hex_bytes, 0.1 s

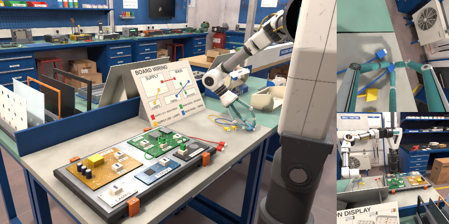R 400 507 1114, 65 70 -29, -4 -35 -93, 16, tips 0 -16 199, 10 6 198, -14 7 199. Base. Camera 1377, 1 37 93, 100 -2 0

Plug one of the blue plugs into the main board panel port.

8088037EC800800800FE6800800800800800800800800800800800800
